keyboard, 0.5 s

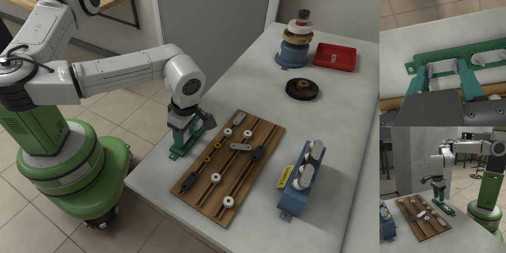R -44 547 480, -7 99 10, 56 -4 83, 49. Base. Camera 593, -4 73 68, 100 5 0

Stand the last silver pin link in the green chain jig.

> f4 s4 x10
